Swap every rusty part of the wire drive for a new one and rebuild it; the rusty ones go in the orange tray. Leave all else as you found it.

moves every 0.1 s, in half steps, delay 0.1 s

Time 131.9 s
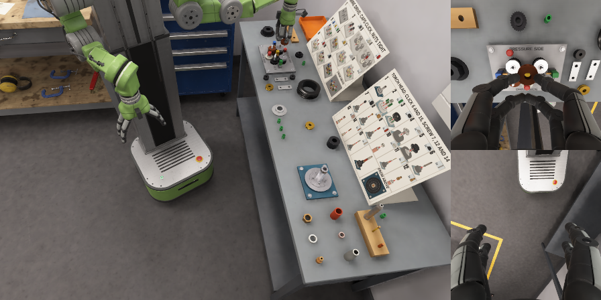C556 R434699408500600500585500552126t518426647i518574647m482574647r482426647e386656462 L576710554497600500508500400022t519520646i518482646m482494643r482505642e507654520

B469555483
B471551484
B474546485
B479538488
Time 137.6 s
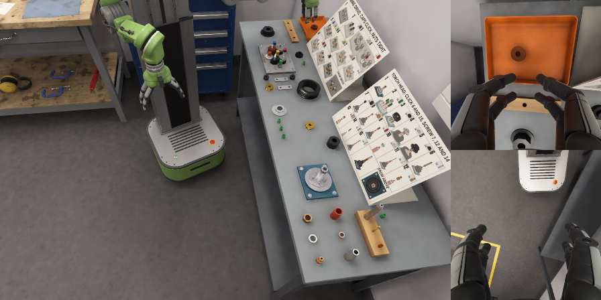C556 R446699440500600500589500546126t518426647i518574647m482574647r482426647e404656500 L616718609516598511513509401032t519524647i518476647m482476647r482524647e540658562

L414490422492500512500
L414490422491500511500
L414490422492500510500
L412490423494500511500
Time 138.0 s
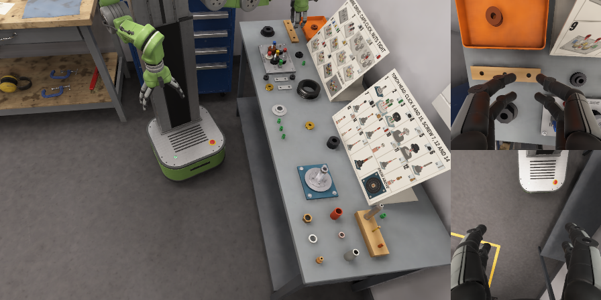C556 R446699440499600500589500546126t518426647i518574647m482574647r482426647e404656500 L596716590510599507513506401032t519524647i518476647m482476647r482524647e520661548

L411490422494500511500e429502456
L412490420494500511500e430508461
L414490422492500512500e430512464
L416492425492500512500e432504469
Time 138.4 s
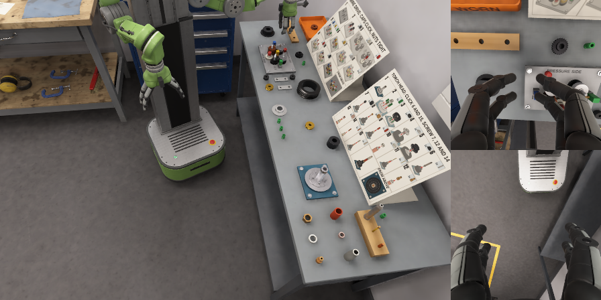C556 R446700440500600500589500546126t518426647i518574647m482574647r482426647e404657500 L580714576505600505512504401032t519524647i518476647m482476647r482524647e508662541

L423494429494500511500e435502472
L438508446495500510500e447504480
L454524461495500507500
L476528479
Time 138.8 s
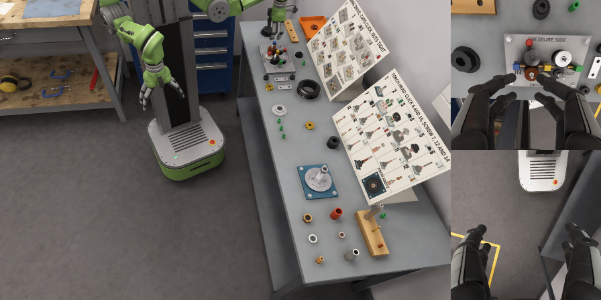C556 R446700440500600500589500546126t518426647i518574647m482574647r482426647e404657500 L564713561499600502512502401032t519524647i518476647m482476647r482524647e494663535

L492524494
L500516500
L500506500
hold
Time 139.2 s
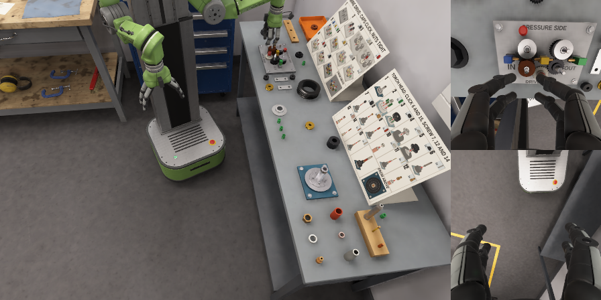C556 R446699440500600500589500546126t518426647i518574647m482574647r482426647e404657500 L562718559497600500512501401032t519524647i518476647m482476647r482524647e491664534

hold
L500514500499500501500
L500528500
L501534501
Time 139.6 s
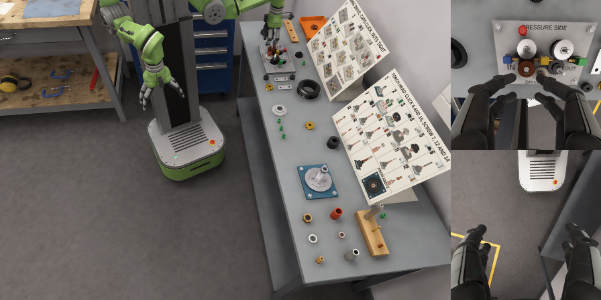C556 R446700440500600500589500546126t518426647i518574647m482574647r482426647e404657500 L562720559496600500512500401032t519524647i518476647m482476647r482524647e492666534

L499532501
L500526500
L499518499
L499508501
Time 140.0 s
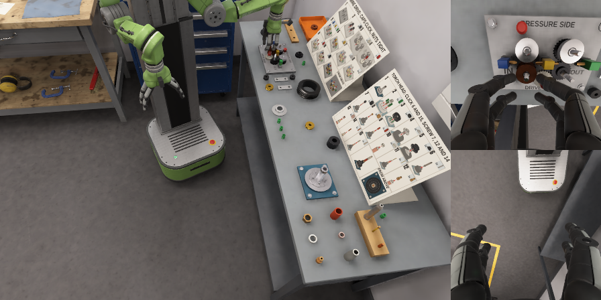C556 R446699440500600500589500546126t518426647i518574647m482574647r482426647e404657500 L562726559496600499512500401032t519524647i518476647m482476647r482524647e492667534

hold
L500500500
Li500503500m500503500r500497500
Li500505500m500505500r500495500
Li500501500m500505500
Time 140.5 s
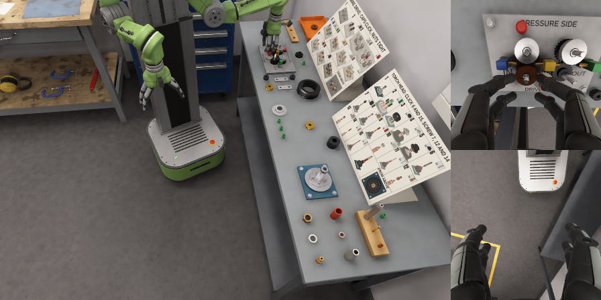C556 R446700440500600500589500546126t518426647i518574647m482574647r482426647e404657500 L562727559496600500512500401032t519524647i518476647m482476647r482524647e491668534

Lm500505500r500495500
Lm500505500r500495500
Lm500505500r500495500
Lt500496499i500507498m500505498r500495498
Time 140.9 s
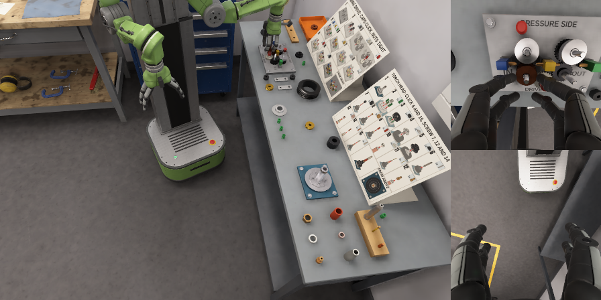C556 R446699440500600500589500546126t518426647i518574647m482574647r482426647e404657500 L562727559496600500512500401032t519524647i518476647m482482647r482518647e491668534

Lt500494498i500510497m500507497r500494497
Lt500493498i500511497m500506497r500494497
hold
Lt500496500i500509498m500504499r500496499
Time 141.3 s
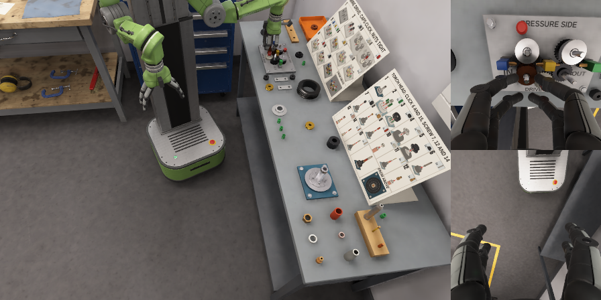C556 R446699440500600500589500546126t518426647i518574647m482574647r482426647e404657500 L562726559496600500512500401023t519520645i518481645m482489644r482511644e491668534

L499502499t500495499i500510497m500504499r500496499
Li500511497m500505499r500496499
Lt500494498i500513496m500505498r500496498
L499498499t500493498i500514495m500505498r500495498
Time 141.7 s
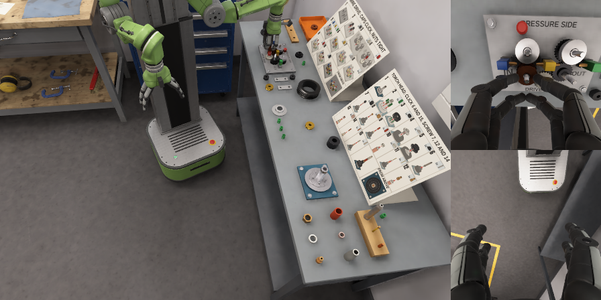C556 R446699440500600500589500546126t518426647i518574647m482574647r482426647e404657500 L562726559497600500512500401022t519519646i518481646m482494643r482507643e491668534

L499494499t500492497i500515494m500506497r500494497
L500482500t500491497i500517494m500507497r500493497
L500472500t500490496i500518493m500508496r500492496
L499462499t500489496i500519493m500509496r500491496
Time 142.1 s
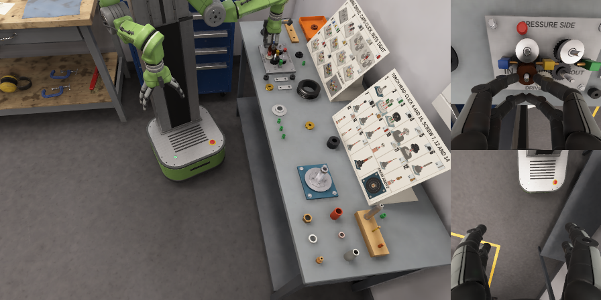C556 R446699440500600500589500546126t518426647i518574647m482574647r482426647e404657500 L562724559496600500512500401022t519519646i518481646m482494643r482507643e491667534

L499456499t500490496i500517493m500507496r500493497
L500452503t500496498i500509497m500499500r500500501
L504454510t500494498i500510496m500501499r500499500
L515462535501500499500t500493497i500513495m500504498r500496498
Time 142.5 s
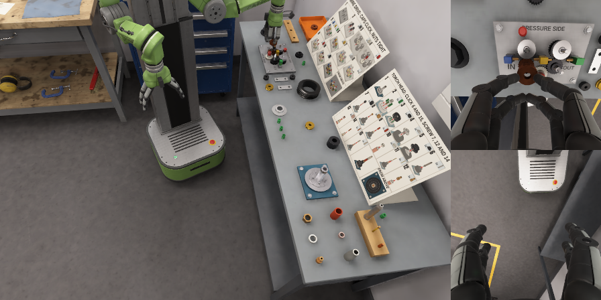C556 R446700440500600500589500546126t518426647i518574647m482574647r482426647e404657500 L562715559497600500512500401022t519520646i518482646m482494643r482507643e492663534

L528474561502500496500t500490497i500515494m500507497r500493497
L539492583502500496500t500488496i500517493m500509496r500491496
L547504592503500495500t500487495i500520492m500511495r500489495
L557508591505500493500t500485494i500522490m500513493r500487493
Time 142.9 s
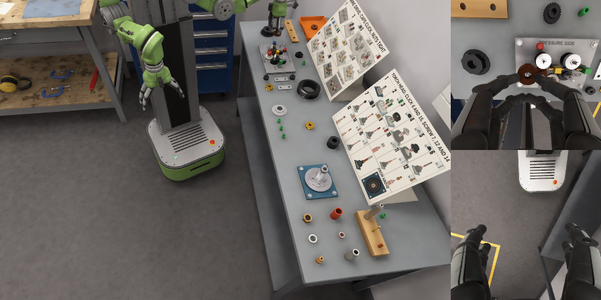C556 R446700440500600500589500546126t518426647i518574647m482574647r482426647e404657500 L568711573499600500512500401022t519520646i518482646m482494643r482506643e500662537

L565508587506500492500
L572510580506500492500
L578510572506500492500m500512494r500488494
L586508566506500492500
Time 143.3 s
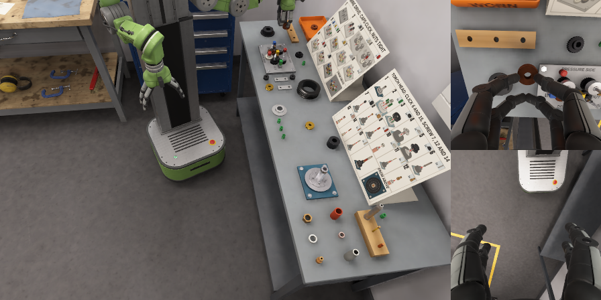C556 R446699440500600500589500546126t518426647i518574647m482574647r482426647e404657500 L583714591503600503512502401022t519520646i518482646m482495642r482506642e515663547

L592508557506500492500
L597510548505500490500
L600510539506500489500
L603508528506500489500
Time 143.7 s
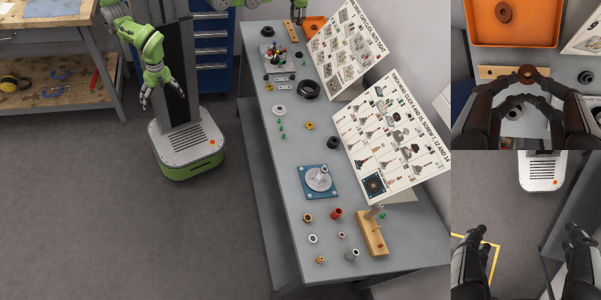C556 R446699440500600500589500546126t518426647i518574647m482574647r482426647e404657500 L602716603507600505513504401022t519520646i518482646m482495642r482506642e531661557

L604508517505500490500
L602508508506500492500
L593510505506502492500
L569520502
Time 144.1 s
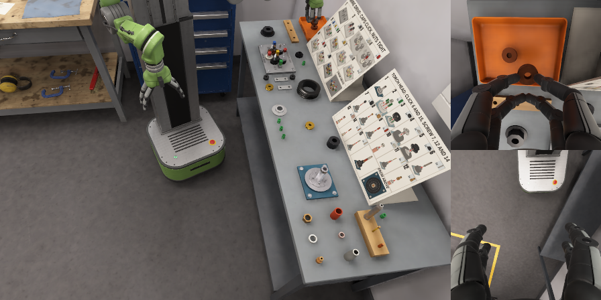C556 R446699440500600500589500546126t518426647i518574647m482574647r482426647e404657500 L624718607511599508513507401022t519520646i518482646m482495642r482506642e548655564

L544530501503500495500
R497500500 L520530498503500495500
L506522497
L499512496
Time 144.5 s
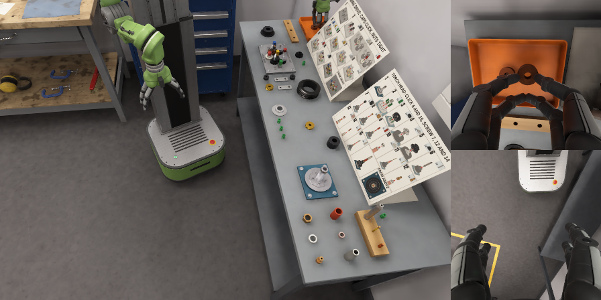C556 R447699440500600500589500546126t518426647i518574647m482574647r482426647e404657500 L633724608513599510513508401022t519520646i518482646m482495642r482506642e556651566

hold
L499500499
hold
hold
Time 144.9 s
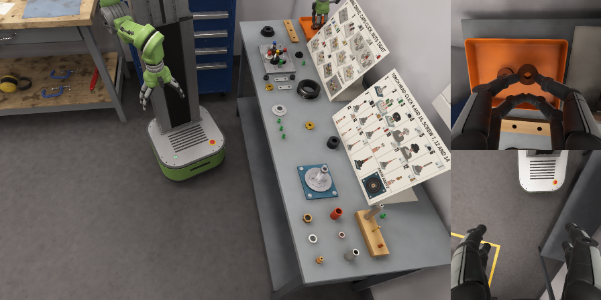C556 R446699440500600500589500546126t518426647i518574647m482574647r482426647e404657500 L633726607514599510513508401022t519520646i518482646m482495642r482506642e556652566

hold
L497508500500500497500
L497522500
L496528498
L499524499
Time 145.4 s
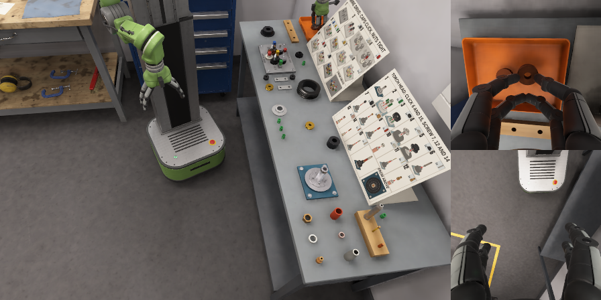C556 R446699440500600500589500546126t518426647i518574647m482574647r482426647e404657500 L633728607515598510513508401022t519520646i518482646m482495642r482506642e556653566

L499520499
L499514499
L497506500t500489496i500515494m500505498r500495498
L497502500t500498499i500503498m500492502r500508502
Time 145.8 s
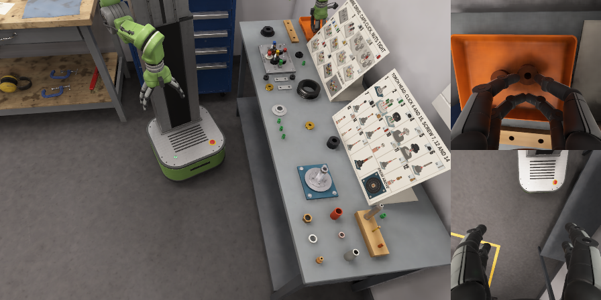C556 R447699440500600500589500546126t518426647i518574647m482574647r482426647e404657500 L633733607515598510513508401022t519520646i518482646m482495642r482506642e556654567

Lt500503501i500495501m500483504r500517504
Lt500504501i500493501m500483504r500517504
Lt499505500i500492501
Lt500502500i500496501m500494501
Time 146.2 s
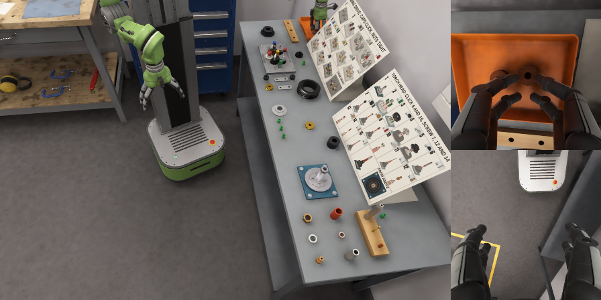C556 R446699440500600500589500546126t518426647i518574647m482574647r482426647e404657500 L633734607515598510513508401026t519522647i518480646m482482646r482518646e557654567

L497496500i500499500r500502500
L497484500
L496466498m500499500r500501500
L490444498
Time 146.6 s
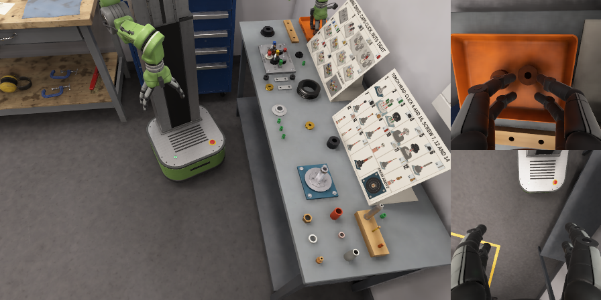C556 R447699440500600500589500546126t518426647i518574647m482574647r482426647e404657500 L633732607515598510513508401033t519524647i518476647m482476647r482524647e556654566

L479432497499500501500t500501500
L444444497497498505500
L408466494497498508500
L387482488495500510500
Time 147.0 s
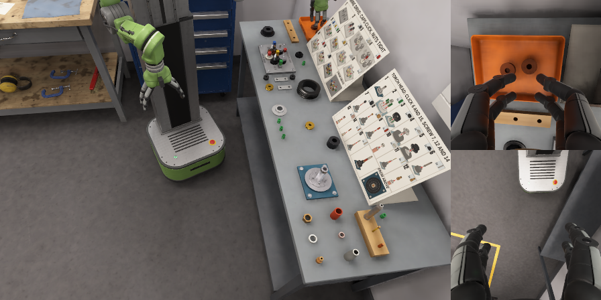C556 R447699440500600500589500546126t518426647i518574647m482574647r482426647e404657500 L628721607514598510513508401033t519525647i518476647m482476647r482524647e550654564

L383486484495500510500
L385488471495500510500
L389490460495500510500
L394490450494500511500
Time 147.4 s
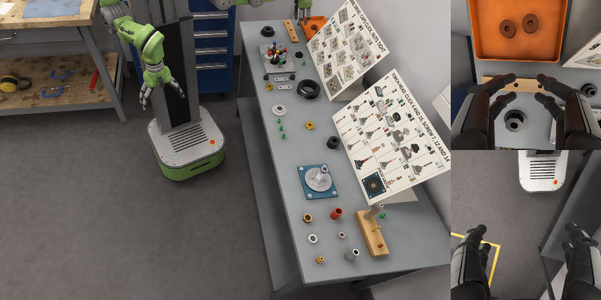C556 R446699440500600500589500546126t518426647i518574647m482574647r482426647e404657500 L604717603510599507513506401033t519525647i518476647m482476647r482524647e532660558

L398490441494500511500
L405490430494500511500
L411490422494500511500
L420488413495500512500
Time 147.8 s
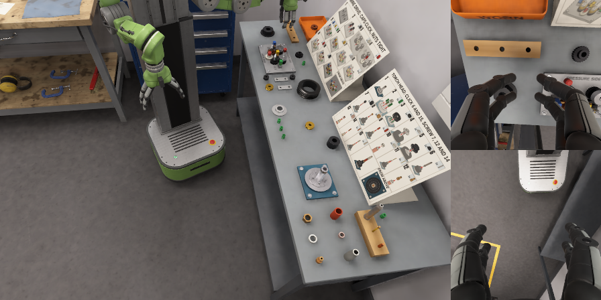C556 R446699440499600500589500546126t518426647i518574647m482574647r482426647e404657500 L583715590504600504513504401033t519525647i518476647m482476647r482524647e515661547

L429490405494500511500
L439492402494500511500
L448494407494500511500
L462508424
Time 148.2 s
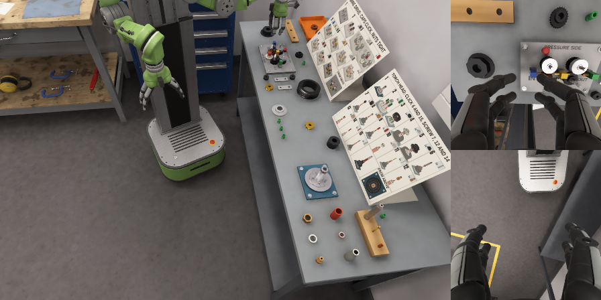C556 R446700440500600500589500546126t518426647i518574647m482574647r482426647e404657500 L568712571498600502512502401033t519525647i518476647m482476647r482524647e500658537

L473522446495500507500
L485528471
L495526488
L499516499
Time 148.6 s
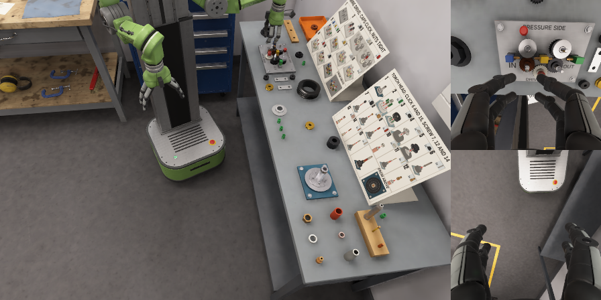C556 R446700440500600500589500546126t518426647i518574647m482574647r482426647e404657500 L562715559493600500512501401033t519525647i518476647m482476647r482524647e493658535

hold
L499500501
hold
hold
hold
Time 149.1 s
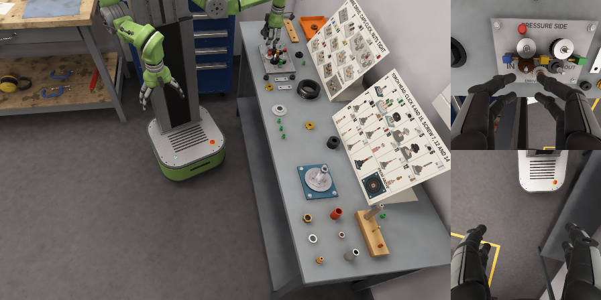C556 R446699440500600500589500546126t518426647i518574647m482574647r482426647e404657500 L562718559493600499512500401033t519525647i518476647m482476647r482524647e493659535

L500500500
L501500501
hold
L500500500
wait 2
L499514501
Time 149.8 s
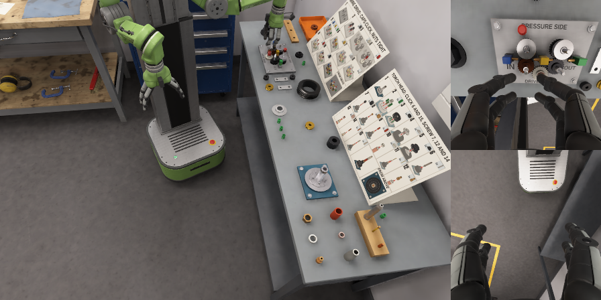C556 R446699440500600500589500546126t518426647i518574647m482574647r482426647e404657500 L562718559493600499512500401033t519525647i518476647m482476647r482524647e493659535

L499530501e499528499
Re500498500 L499540501e499540499
L499540501e499538499
Re500498500 L500538500e499526499
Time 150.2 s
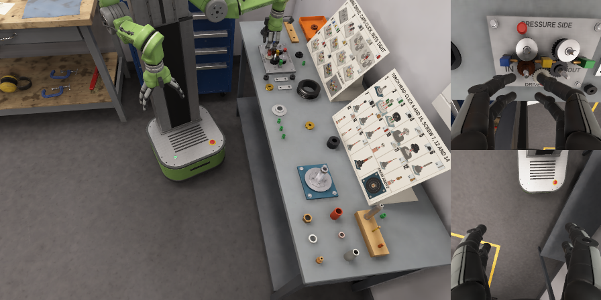C556 R446700440500600500589500546126t518426647i518574647m482574647r482426647e404657500 L562724559493600499512500401033t519525647i518476647m482476647r482524647e493665535

L500536500
L500528500
L499520501
hold
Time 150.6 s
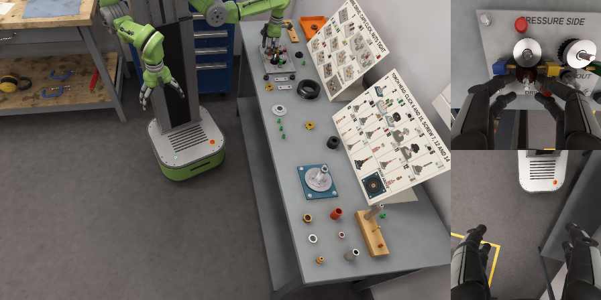C556 R446700440500600500589500546126t518426647i518574647m482574647r482426647e404657500 L562731559493600499512500401033t519525647i518476647m482476647r482524647e493668535

L497506500
Lt500495500i500506500m500506500r500494500
Lt500490500i500510500
Li500505500
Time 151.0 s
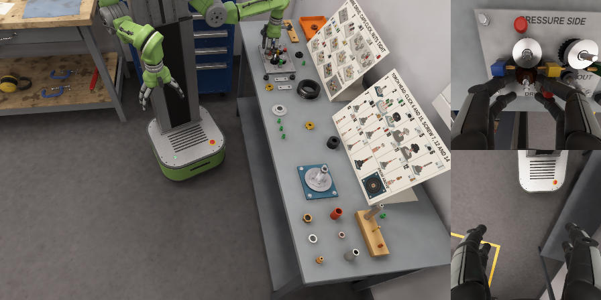C556 R446700440500600500589500546126t518426647i518574647m482574647r482426647e404657500 L562731559494600499512499401032t519524646i518477647m482476647r482524647e493668535

L499506501t500496501i500500499m500506500r500494500
Lt500501500i500499500m500505500r500493500
Lt500496498i500506498m500504498r500495498
L499506501t500489496i500516495m500512495r500488495
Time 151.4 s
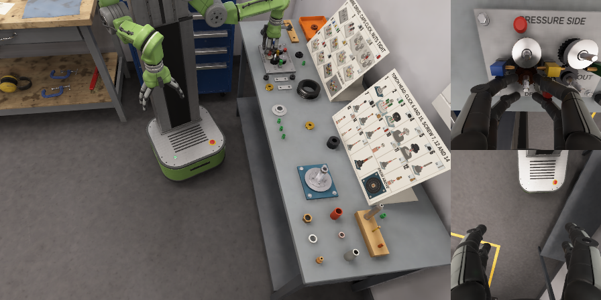C556 R446700440500600500589500546126t518426647i518574647m482574647r482426647e404657500 L562731559494600499512500401023t519518647i518479646m482484647r482518647e493668535

Lt500483493i500525490m500519490r500482491
Lt500481492i500527489m500519490r500479490
Lm500512494r500486493
hold
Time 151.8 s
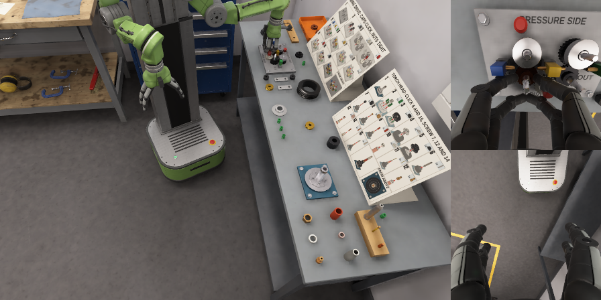C556 R446700440500600500589500546126t518426647i518574647m482574647r482426647e404657500 L562731559494600499512500401023t519518647i518480646m482495641r482506642e493668535

hold
L499498501
L499488501
L500474500t500484494i500523491m500507497r500492497
L500460500t500489496i500516494m500500501r500499500
L499454501t500491497i500514495m500498501r500501501
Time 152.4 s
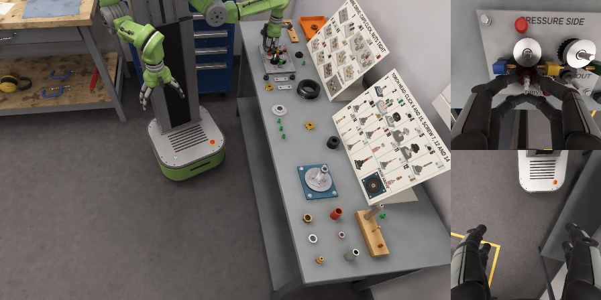C556 R447699440500600500589500546126t518426647i518574647m482574647r482426647e404657500 L562729559493600499512500401022t519518646i518480647m482495642r482506642e493667535

L499452501t500490497i500515495m500500501r500499500e503486500
L499454501t500491497i500514495m500499500r500501500e503488500
L500454503500502500500t500490497i500515495m500501500r500499499e504488502
L506452513499514499500t500489496i500518494m500504498r500496498
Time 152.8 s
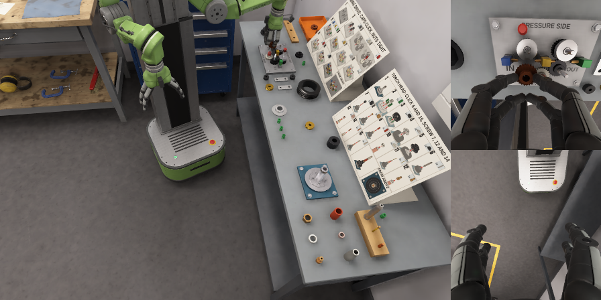C556 R446699440500600500589500546126t518426647i518574647m482574647r482426647e404656500 L562718559494600499512500401022t519518647i518479647m482493643r482508643e493663535

L513456529499532499500t500487495i500520492m500506497r500494497
L520474549497552497500t500485494i500523491m500508496r500492496
L526494565497568497500t500483493i500525489m500510495r500490495
L532504571499576496500t500482492i500527488m500511494r500488494
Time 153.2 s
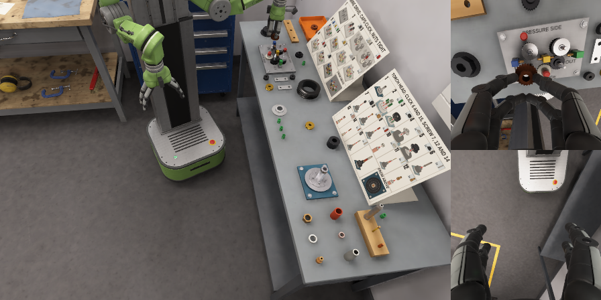C556 R446699440500600500589500546126t518426647i518574647m482574647r482426647e404656500 L564711565495600499490499401022t519518647i518479647m482494642r482507642e498662536

L534506571500578494500
L539506567500578494500e549530531
Re500502500 L542506562500578494500e550530535
L546506558503578495500
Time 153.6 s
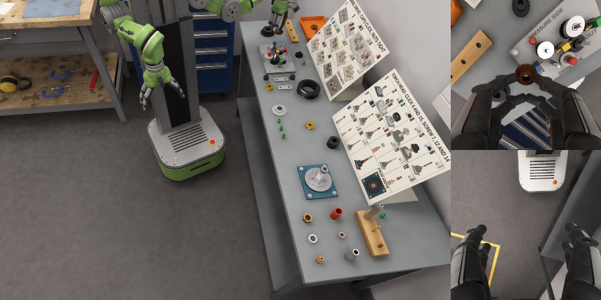C556 R446699440500600500589500546126t518426647i518574647m482574647r482426647e404657500 L572713580498600500438499421022t519518647i518479647m482495642r482506642e508667542

L549504555503578495500
L554506551503578495500
L557506548503578495500
L560506543505578493500
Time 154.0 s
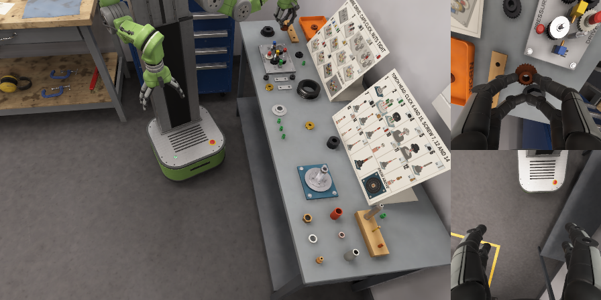C556 R446699440500600500589500546126t518426647i518574647m482574647r482426647e404657500 L583714592501600501405501468022t519518647i518479647m482495642r482506642e520671551

L563506540506578495500
L566506535506578495500
L566506529506578495500
L570506524509578495500
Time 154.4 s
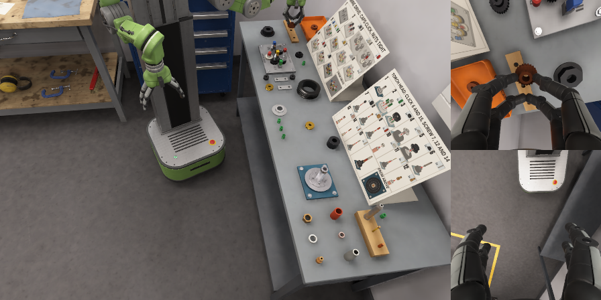C556 R447699440500600500589500546126t518426647i518574647m482574647r482426647e404657500 L596716601505600501403504524022t519518647i518479647m482495642r482506642e531671558

L571504519509578495500
L573504512509578495500
L573504507509578495500
L573506504512576495500
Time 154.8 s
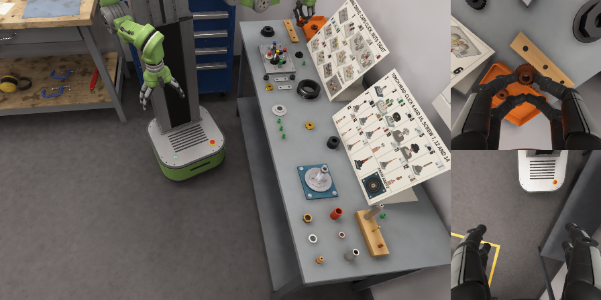C556 R447699440500600500589500546126t518426647i518574647m482574647r482426647e404657500 L614718606509600502438503578022t519518647i518479647m482495642r482506642e545666565

L572508502512572495500
L559516500510558496500
L543524499507542496500
L520528498503524497500
